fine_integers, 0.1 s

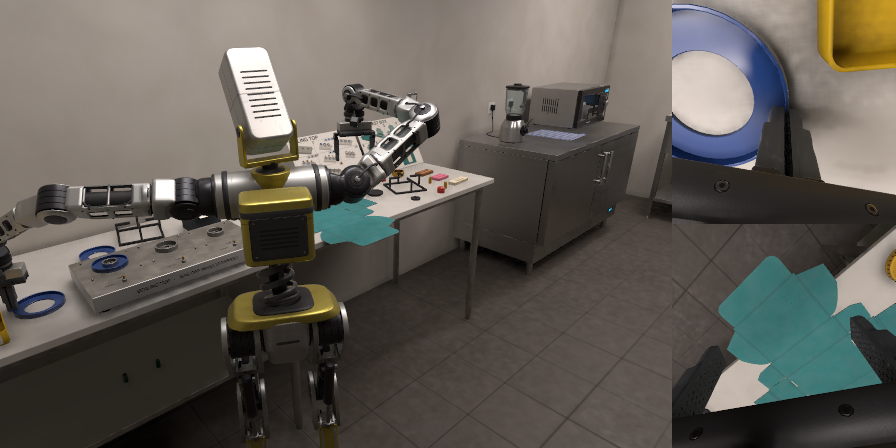R 389 -308 321, 0 0 -100, 0 100 0, 110. L 161 753 18, 0 0 -100, -18 98 0, 3. Base. Camera -1137 57 702, 91 -17 -37, -20 -98 -3
38855,-30810,32055,-27,-31414,-10,11000,16115,75336,1845,-2885,31241,-46,263,0,0,0

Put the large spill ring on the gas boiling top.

38833,-30835,32063,-27,-31415,-11,11000,16114,75332,1834,-2885,31241,-37,0,1,-1,-1
